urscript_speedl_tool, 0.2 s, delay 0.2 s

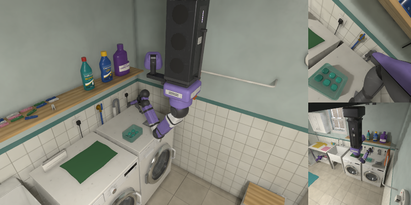R -167 916 1383, 3 100 3, -80 1 60, 93, tips 15 -37 105, 21 130 99, 4 132 103, -13 132 99, -32 123 78. Base. Camera 2027, 0 51 86, 100 0 0

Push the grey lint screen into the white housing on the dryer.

speedl(in_tool([-0.200, 0.077, 0.074, 0.03, -0.35, 0.23]), a=5)
rq_move(0)
set_thumb([0.000, 0.000, 0.000])
set_index([0.000, 0.000, 0.000])
set_middle([0.000, 0.000, 0.000])
set_ring([0.000, 0.000, 0.000])
set_little([0.000, 0.000, 0.000])
set_base([0.000, 0.000, 0.00])
